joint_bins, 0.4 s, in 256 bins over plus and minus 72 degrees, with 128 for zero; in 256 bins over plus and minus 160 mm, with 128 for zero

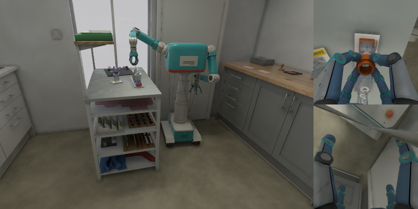R joints -34 7 -26 122 -6 -87 28, 130 -214 579, -1 0 -100, 98 -21 -1, 126, tips 0 -73 123, 72 0 123, 0 72 123, -72 0 123. L joints 121 83 73 117 67 76 147, -144 568 1003, 1 0 -100, 83 -56 1, 26, tips 0 19 122, 19 0 122, 0 -20 122, -20 0 122. Torso joints 390. Base. Camera -1876 575 1356, 90 -13 -42, -13 -99 2

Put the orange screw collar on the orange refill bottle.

128 128 128 128 128 128 128 255 128 128 128 128 128 128 128 128 128 128 128 128 128 137 125 126 131 129 132 23 128 128 128 128 128 128 128 128 128 128 128 128 128 128 128 128
